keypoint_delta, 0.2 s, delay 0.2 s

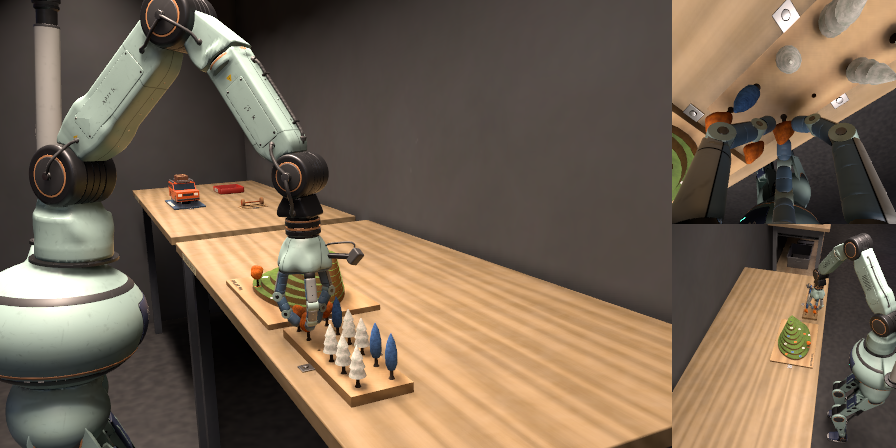R -63 355 987, 0 100 0, -72 0 -70, 22, tips 0 -19 145, 16 9 145, -17 10 145. Base. Camera 397, -1 19 98, 100 4 0

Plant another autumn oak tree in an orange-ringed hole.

R500487500490499491510499511t500507497i490494495m511494495
